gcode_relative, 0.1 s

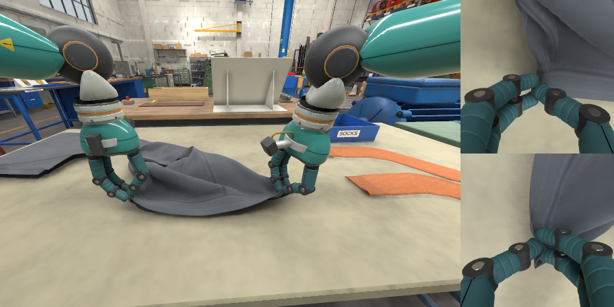R 465 -142 51, 14 6 -99, 92 37 16, 0, tips 0 -2 141, 12 6 144, -12 6 144. L 479 182 52, 0 0 -100, -2 -100 0, 0, tips 0 5 144, 12 -7 146, -12 -5 147. Base. Head -4 27. Camera 200 -6 270, 89 -6 -45, -7 -100 0

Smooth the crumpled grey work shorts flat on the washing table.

T1 G91 G1 X1.4 Y-0.1 Z5.0 A0.0 B0.0 C-0.3 S0.0
T2 G91 G1 X0.6 Y0.4 Z5.2 A0.0 B-0.3 C0.0 S0.0
